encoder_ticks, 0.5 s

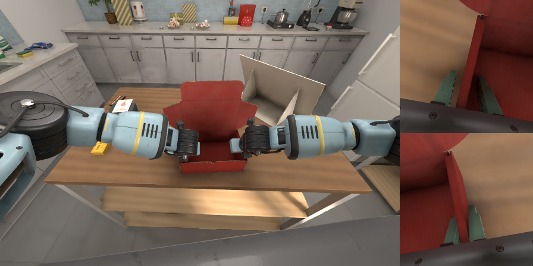R joints 100 46 -107 112 -134 66 -95, 514 -217 28, 48 -3 -87, -7 -100 0, 9. L joints 110 7 -119 92 -121 69 -86, 528 23 27, 49 11 -86, -3 -99 -15, 34. Torso joints 473. Base. Head -7 46. Camera 146 -8 534, 69 -8 -72, -11 -99 0
3186,2573,833,3327,519,2798,962,9,3299,2123,694,3096,674,2834,1074,34,473,0,0,2048,1973,2572

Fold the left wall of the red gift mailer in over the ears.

3181,2573,832,3330,500,2795,973,1,3289,2101,686,3074,669,2850,1087,26,472,0,0,2048,1973,2572
